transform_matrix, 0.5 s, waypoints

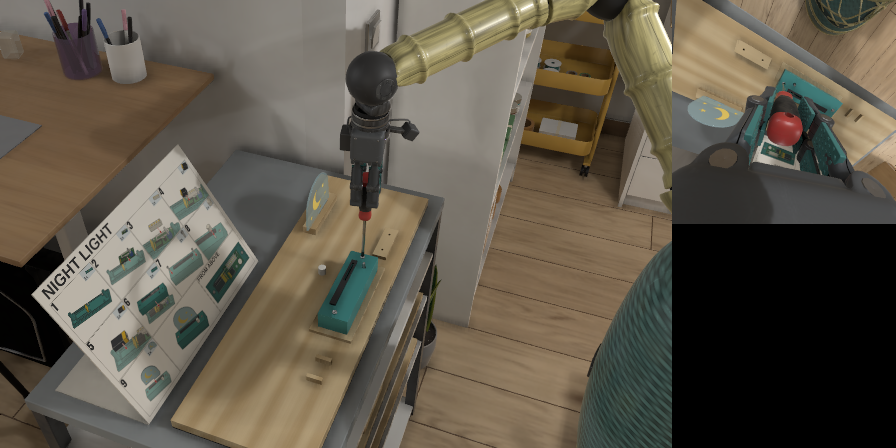R 667 -21 235, 1 2 -100, -41 91 1, 31. Camera 174 845 1026, 41 -63 -66, -84 -54 0
matrix: -0.914 -0.405 0.007 0.667 -0.405 0.914 0.016 -0.021 -0.013 0.012 -1.000 0.235; gripper: 0.031

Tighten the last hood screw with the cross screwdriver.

matrix: -0.745 0.667 0.005 0.666 0.667 0.745 0.008 -0.021 0.002 0.009 -1.000 0.231; gripper: 0.000
